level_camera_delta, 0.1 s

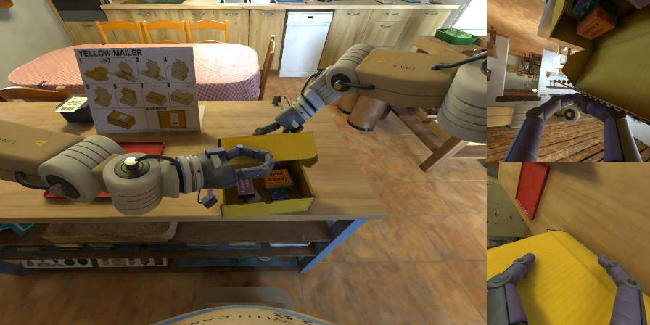R 45 375 387, -67 72 -17, 60 66 45, 100, tips 0 -62 145, 0 55 147. L 51 271 253, 86 25 45, -50 19 84, 0, tips 0 12 141, 0 2 141. Base. Head 0 48. Camera 481, 0 75 67, 100 0 0

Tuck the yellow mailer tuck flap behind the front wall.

R500502499501499499481t500510501i500500500 L500501502499500499500t500486493i500520486 B500500500
